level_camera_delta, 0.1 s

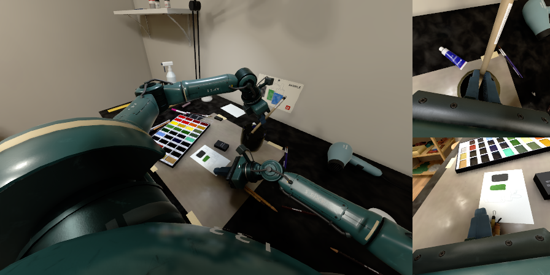R 44 459 320, -75 54 38, 46 0 89, 0. L 236 331 489, 53 84 14, 26 0 -96, 10. Base. Head 46 41. Camera 475, 0 66 75, 100 0 0

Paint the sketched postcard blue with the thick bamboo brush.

R500503500499500499500 L508500486500500500490 B500500500
